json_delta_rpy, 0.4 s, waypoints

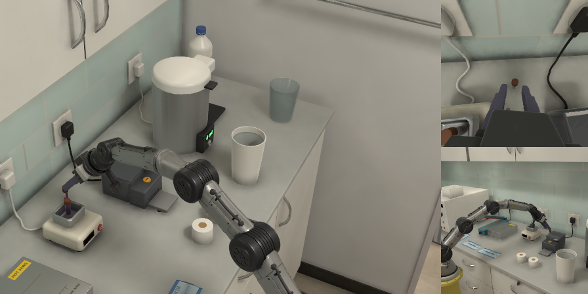R 719 -208 78, 64 -11 -76, -17 -99 0, 27. Camera -159 891 1222, 31 -75 -59, -91 -42 6

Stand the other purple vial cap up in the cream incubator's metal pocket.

{"arm": {"position": {"x": 24.6, "y": -5.1, "z": -31.2}, "rotation": {"roll": 0.1, "pitch": 0.0, "yaw": -0.2}}}
